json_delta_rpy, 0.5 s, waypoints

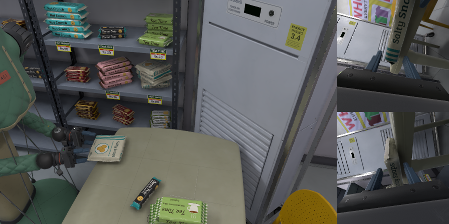R 425 -33 21, 97 24 0, 0 -1 -100, 56. L 422 96 18, 99 -14 0, 0 -1 -100, 56. Camera 896 -996 1010, -4 81 -58, 100 5 0

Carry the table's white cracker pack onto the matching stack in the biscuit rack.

{"right": {"position": {"x": 23.7, "y": 5.8, "z": 0.3}, "grip": 0.48}, "left": {"position": {"x": 24.9, "y": -3.7, "z": 0.6}, "rotation": {"roll": 0.0, "pitch": -0.1, "yaw": 0.0}, "grip": 0.48}}
